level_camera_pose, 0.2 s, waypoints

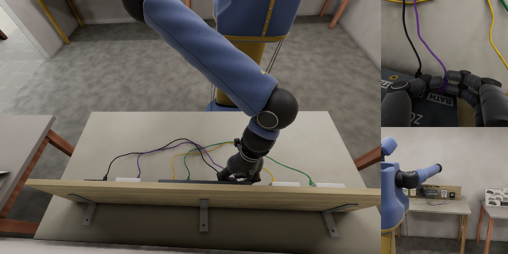R 128 649 193, -9 99 -12, 99 10 11, 2, tips 0 -13 159, 15 12 159, -15 12 161. Camera 1570, -5 83 56, 100 6 0
R532662298491599488599510511002t500500500i500500500m500500500

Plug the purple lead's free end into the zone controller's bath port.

R532662298491599488599510511000t500497498i500504500m500503498
